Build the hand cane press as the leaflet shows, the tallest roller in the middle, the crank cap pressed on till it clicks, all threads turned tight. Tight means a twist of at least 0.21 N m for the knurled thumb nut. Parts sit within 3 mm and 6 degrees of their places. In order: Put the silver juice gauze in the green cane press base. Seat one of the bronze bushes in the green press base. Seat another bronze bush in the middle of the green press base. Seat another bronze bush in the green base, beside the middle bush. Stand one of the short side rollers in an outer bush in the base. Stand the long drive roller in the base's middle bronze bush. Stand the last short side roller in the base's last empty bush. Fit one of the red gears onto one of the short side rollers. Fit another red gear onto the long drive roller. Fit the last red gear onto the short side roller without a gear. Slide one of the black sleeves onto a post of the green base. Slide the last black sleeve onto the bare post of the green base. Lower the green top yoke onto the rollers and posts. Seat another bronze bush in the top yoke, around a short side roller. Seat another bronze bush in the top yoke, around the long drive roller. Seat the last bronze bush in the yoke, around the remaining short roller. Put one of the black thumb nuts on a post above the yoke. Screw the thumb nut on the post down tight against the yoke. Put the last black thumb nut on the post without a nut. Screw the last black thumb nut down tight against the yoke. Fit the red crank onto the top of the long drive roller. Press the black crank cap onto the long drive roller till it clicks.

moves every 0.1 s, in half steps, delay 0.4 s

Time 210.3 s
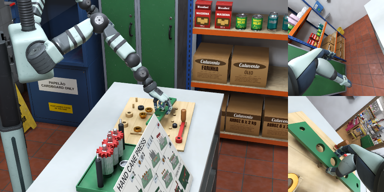C528 R512734661499600500592501460041t512512605i520566605m504566605r491536547e442638692 L437690812499600500407499464080t513510603i518411604m503411605r489410602e350628822

R470456415502496499500
R464456417
R458456419502498499500
R455456421502498499500
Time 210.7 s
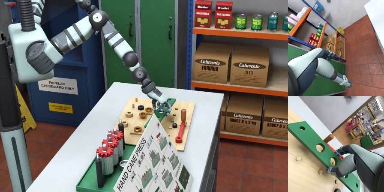C528 R510727643500600501592501461041t512512605i520566605m504566605r491536547e443633683 L437690812499600500407499464080t513510603i518411604m503411605r489410602e350628822

R454456424500496500500
R453456425500496500500
R451456427
R448456426502498499500
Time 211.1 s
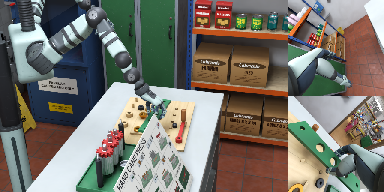C528 R502719625500600502593500463041t512512605i520566605m504566605r491536547e442626671 L437690812499600500407499464080t513510603i518411604m503411605r489410602e350628822

R448456426e482484443
R447456427502498499500
R445456429502496499500
R440456432
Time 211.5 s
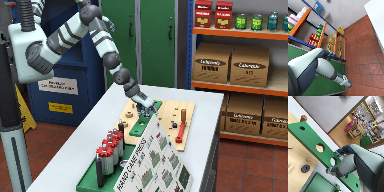C528 R493712609500600502594501465041t512512605i520566605m504566605r491536547e438620659 L437690812499600500407499464080t513510603i518411604m503411605r489410602e350628822

R436456436500498500500
R432456441500498500500
R428458447502496499500
R425462452
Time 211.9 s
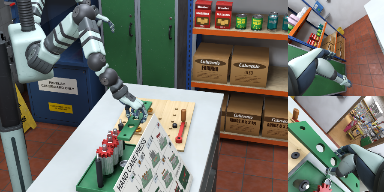C528 R482705593501600504594500467041t512512605i520566605m504566605r491536547e433616646 L437690812499600500407499464080t513510603i518411604m503411605r489410602e350628822

R427470458
R446492473499498498500
R470514488
R488524497500500500500
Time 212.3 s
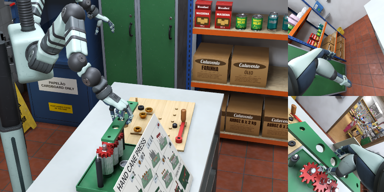C528 R467697580501600504595500469041t511512605i520566605m504566605r491536547e425612636 L437690812499600500407499464080t513510603i518411604m503411605r489410602e350628822

R496518501
R497506502
hold
R495490504
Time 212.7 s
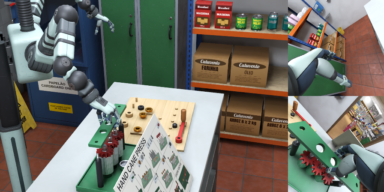C528 R458699575502600504595500470041t511512605i520566605m504566605r491536547e419611629 L436690812499600500407500464080t513510603i518411604m503411605r489410602e351628822

hold
hold
hold
hold
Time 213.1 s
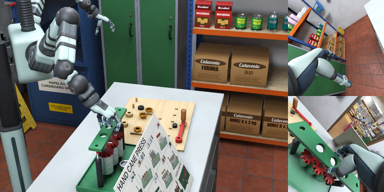C528 R458701575501600504595500470041t511512605i520566605m504566605r491536547e420613628 L437690812499600500407499464080t513510603i518411604m503411605r489410602e351628822

R498490504
R496490505
hold
hold
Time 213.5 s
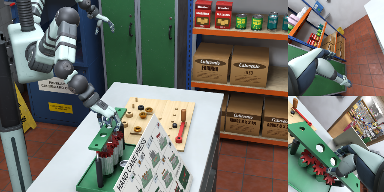C528 R458701575501600504595500470041t511512605i520566605m504566605r491536547e420613628 L437690812499600500407499464080t513510603i518411604m503411605r489410602e351628822

hold
R497498502498500501500
R495506504494500502500
R495512504
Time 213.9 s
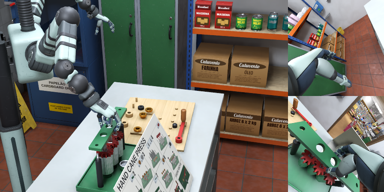C528 R458701575501600504595500470041t511512605i520566605m504566605r491536547e420613628 L437690812499600500407499464080t513510603i518411604m503411605r489410602e351628822

R495512504
R495512504
R496510501
hold
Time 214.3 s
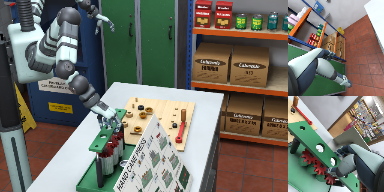C528 R458703575500600502595501470041t511512605i520566605m504566605r491536547e422613628 L437690812499600500407500464080t513510603i518411604m503411605r489410602e351628822

hold
hold
hold
hold
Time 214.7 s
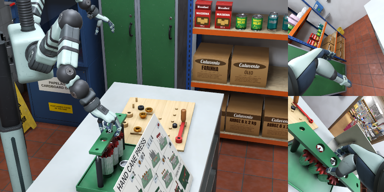C528 R458708575500600502595501470041t511512605i520566605m504566605r491536547e423615627 L437690812499600500407499464080t513510603i518411604m503411605r489410602e351628822

R497492502
R497492502500502500500
R497494502502502499500
R496496505
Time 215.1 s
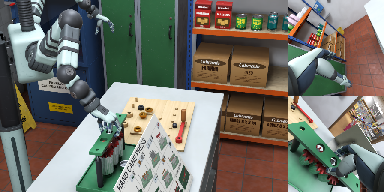C528 R458708575500600502595501470041t511512605i520566605m504566605r491536547e423615627 L437690812499600500407499464080t513510603i518411604m503411605r489410602e351628822

R495500504
R497504502
R497508502
R497510502
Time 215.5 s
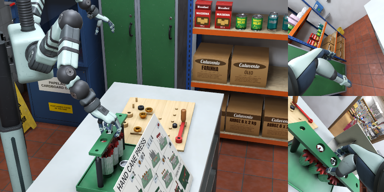C528 R458708575500600503595500469041t511512605i520566605m504566605r491536547e423615627 L437690812499600500407499464080t513510603i518411604m503411605r489410602e351628822

R496512501
R496512501
R495510504
R495504504
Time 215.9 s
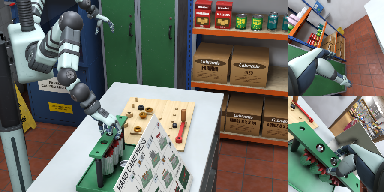C528 R458711575500600503595500469041t511512605i520566605m504566605r491536547e423617626 L437690812499600500407499464080t513510603i518411604m503411605r489410602e351628822

R497496502
hold
hold
hold
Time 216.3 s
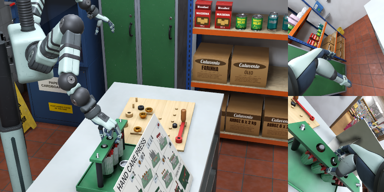C528 R458715575500600503595500469041t511512605i520566605m504566605r491536547e424619624 L437690812499600500407499464080t513510603i518411604m503411605r489410602e351628822

R497500502t502525494i499486497m501488497
Rt500501500i500500501m500499500
R497498502t500499500i500501500m500501500
Ri500501500
Rt501500500m500501500
Ri500501500
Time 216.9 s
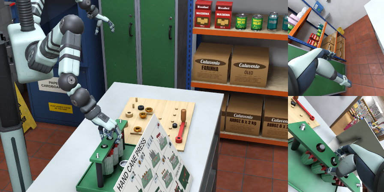C528 R458715575501600502595500469042t511512604i520566605m505566605r491536547e425619623 L437690812499600500407500464080t513510603i518411604m503411605r489410602e351628822

R496498501t501497500i500505500m499505500
Rt501492499i500509499m500509499r500499504
Ri500509500m500509500r501498505
Rt501496500i500505500m501505500r501498506
R498476501t500500501i500501500m501500500r500499505
R498436501t500502501i500497500m501498500r500500503
